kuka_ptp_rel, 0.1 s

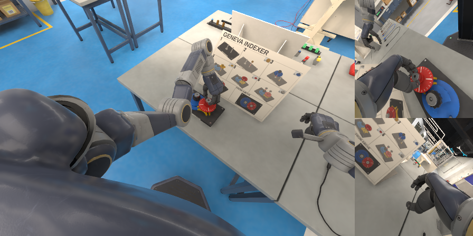R joints 71 85 -118 103 9 -35 82, 550 -328 136, 34 -9 -94, 94 2 34, 43, tips 15 18 124, 24 76 125, 6 76 125, -10 40 66, -22 39 60. L joints -13 58 26 39 12 -111 -114, 551 73 95, 0 0 -100, 48 88 0, 21, tips 14 -29 124, 23 -65 125, 6 -64 125, -10 -43 56, -22 -42 51. Torso joints 596. Camera 95 27 661, 45 22 -87, 43 -90 0

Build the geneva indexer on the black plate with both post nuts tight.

R: GRIP(43.3)
L: GRIP(6.0)
L: SET_thumb({thumb_x 0.0, thumb_y 6.8, thumb_z 2.0})
L: SET_index({index_x -0.2, index_y -2.0, index_z 0.8})
L: SET_middle({middle_x 0.0, middle_y -3.0, middle_z 1.0})
